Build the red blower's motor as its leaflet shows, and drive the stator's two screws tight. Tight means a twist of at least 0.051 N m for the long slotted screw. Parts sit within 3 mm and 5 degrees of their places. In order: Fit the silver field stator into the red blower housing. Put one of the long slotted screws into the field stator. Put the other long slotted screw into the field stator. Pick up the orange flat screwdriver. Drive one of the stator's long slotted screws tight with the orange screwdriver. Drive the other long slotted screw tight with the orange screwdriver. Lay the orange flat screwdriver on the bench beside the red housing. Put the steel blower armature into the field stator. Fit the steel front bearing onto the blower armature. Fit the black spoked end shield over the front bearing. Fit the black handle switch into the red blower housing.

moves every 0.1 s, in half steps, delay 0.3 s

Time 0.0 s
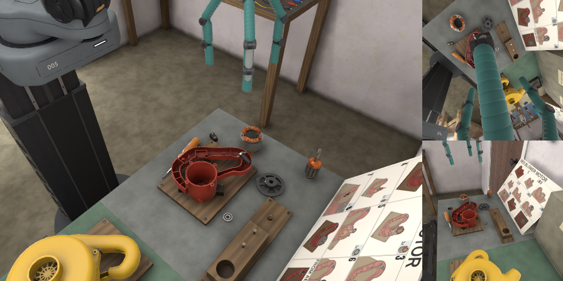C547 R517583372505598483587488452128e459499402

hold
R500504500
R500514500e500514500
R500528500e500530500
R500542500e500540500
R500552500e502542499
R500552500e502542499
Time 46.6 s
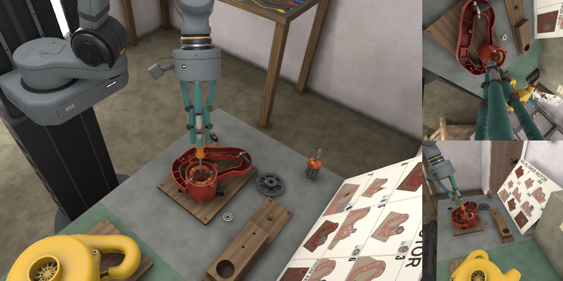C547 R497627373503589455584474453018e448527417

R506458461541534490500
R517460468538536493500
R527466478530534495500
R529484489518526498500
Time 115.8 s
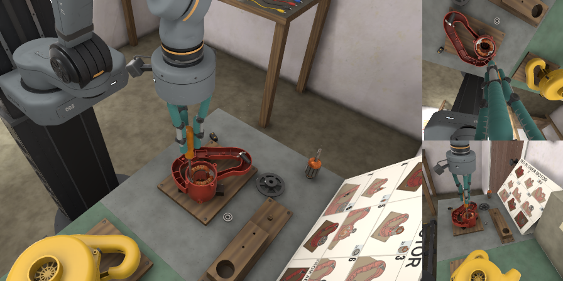C547 R491615357501600500524500403018e446528392

R502502499499608503500
R502502499501570502500
R500502500500528500500
R499502503499508498500
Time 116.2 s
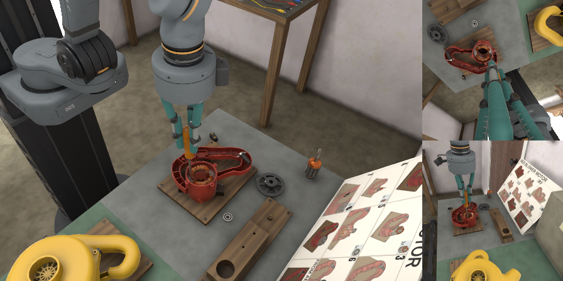C547 R491615357500600500445500417018e448528395

R499502503499506498500
R501502502500512500500
R502502499501516502500
R502502499501514502500
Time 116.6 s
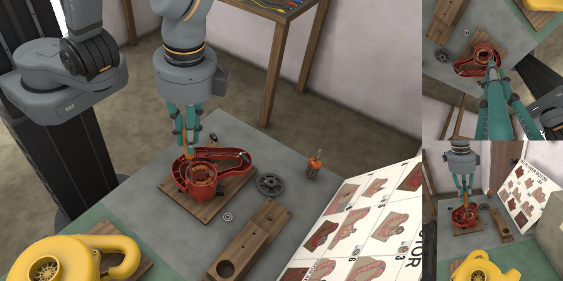C547 R491615357500600499427500432018e448528396

R501502497500508500500
R501502497500504500500
R501502497500508500500
R502502499500528500500
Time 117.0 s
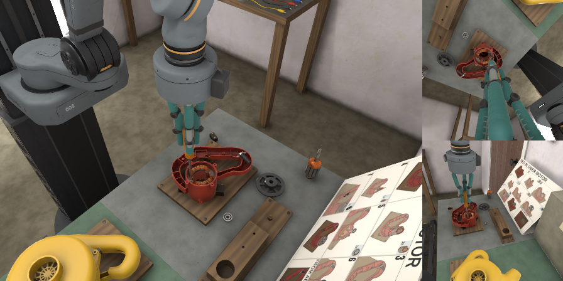C547 R491615357499600500420499440018e449529395

R501502502498544501500e507502515
R501502502497532499500
hold
R502502499500502500500
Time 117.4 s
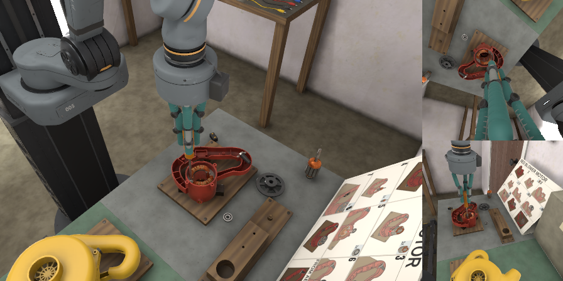C547 R491615356499600500412500452018e450529396

R501502497
hold
R500500500500498500500
R500498500500492500500
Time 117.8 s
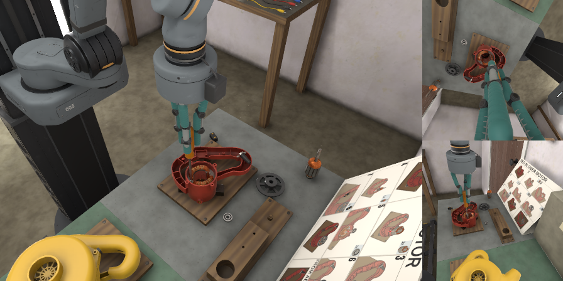C547 R491615357499600500408499461018e450529397

R502494499500478500500
R500494500500444500500
R500496500500410500500
R499498498500396500500
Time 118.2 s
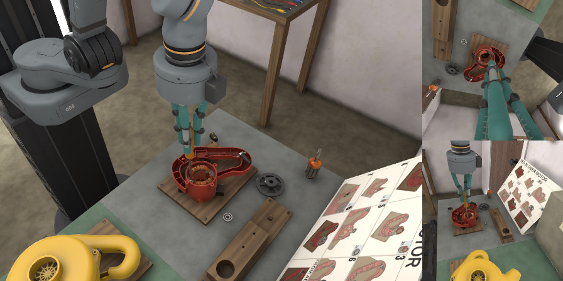C547 R491615357499600500409499457018e450529397

R499500498502400499500
R500506500502438499500
R501508502502486499500
R501506502500542500500
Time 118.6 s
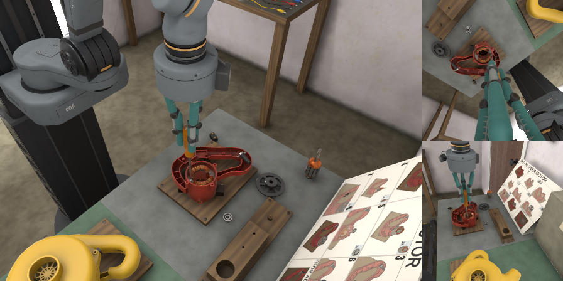C547 R491614356499600499454499411018e448528395

R499502503500578500500
R501502502500562500500
R502502499500526500500
R501502497500508500500
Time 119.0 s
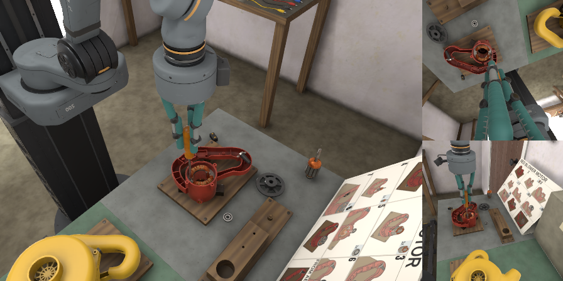C547 R491615357500600499451499413018e448528395

R501502497500506500500
R501502497500512500500
R500502500500518500500
R501502502500516500500
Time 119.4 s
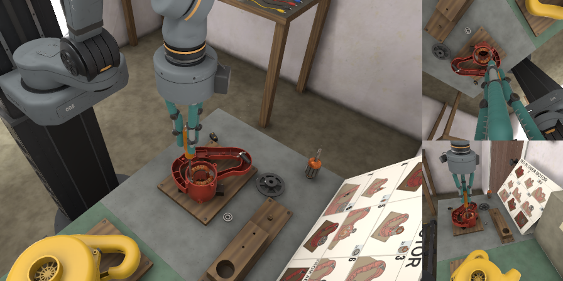C547 R491615357500600500434499425018e449529395

R499502503498508501500
R499502503500504500500
R499502503500508500500
R500502500500528500500
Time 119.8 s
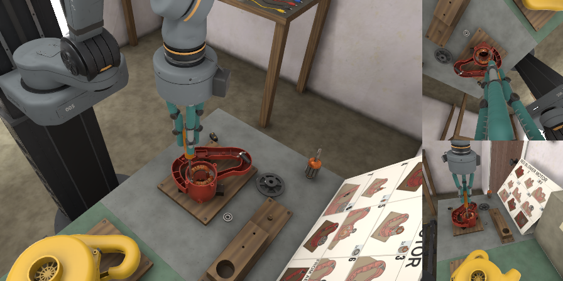C547 R491615356499600500426499433018e449529396

R501502497501544502500
R501502497501534502500
R500502500500514500500
hold
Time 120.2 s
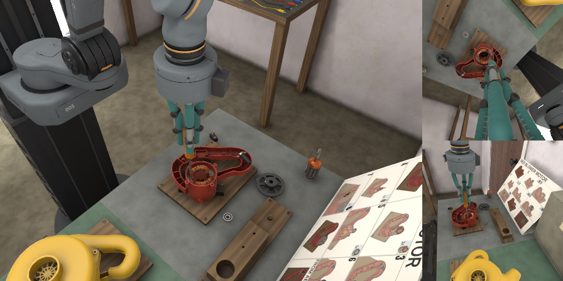C547 R491615357499600499417499444018e450529396

hold
R502498499500492500500
R501494497500478500500
R499494498500444500500
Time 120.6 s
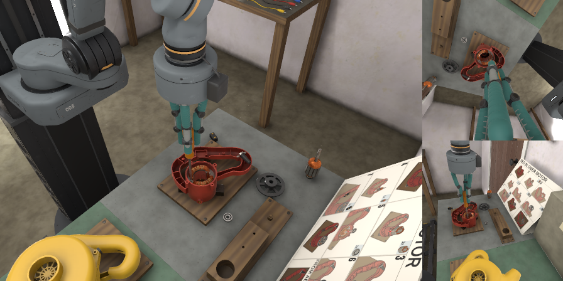C547 R491615357499600499412499453018e450529396

R500496500502412499500
R500498500502396499500
R499502498502400499500
R500504500500438500500
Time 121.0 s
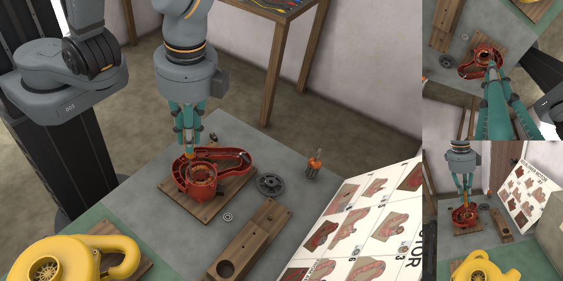C547 R491614357499600499429499430018e448528395

R500506500500482500500
R501504502500522500500
R500502500500550500500
R502502499500582500500
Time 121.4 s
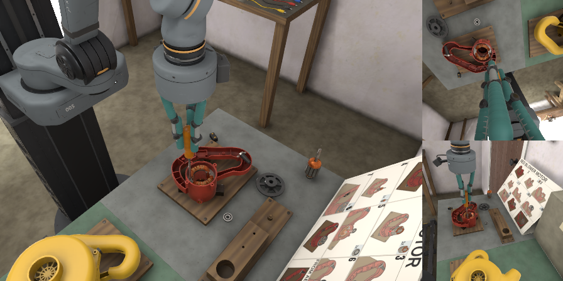C547 R491614356500600499478499402018e447528394

R501502497500598500500
R502502499498568501500
R501500502498526501500
R499500503500508500500
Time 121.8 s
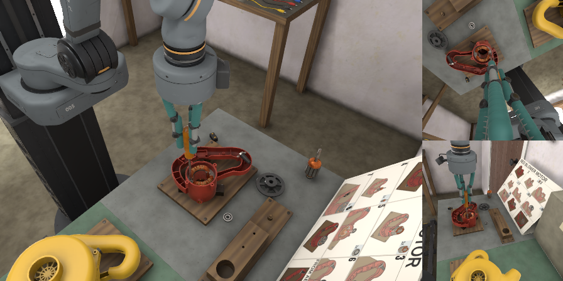C547 R491615356500600500437500422018e449529395

R499500503499506498500
R498500501500512500500
R500500500500518500500
R501500497501516502500
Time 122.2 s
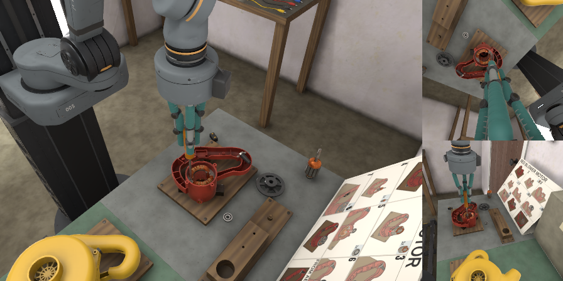C547 R491615356499600499422499438018e449529396

hold
R501500497500506500500
R501500497499510498500
R499500498500528500500
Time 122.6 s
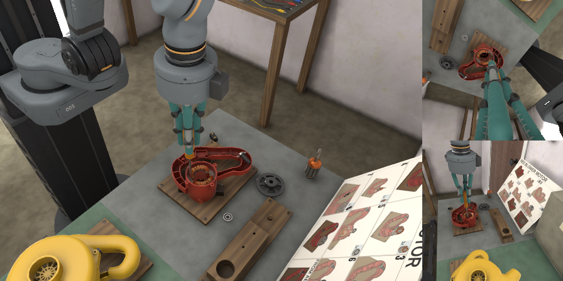C547 R491615356499600500416499446018e450529395

R500500500500544500500
R501500502498534501500
R501500502498514501500
hold
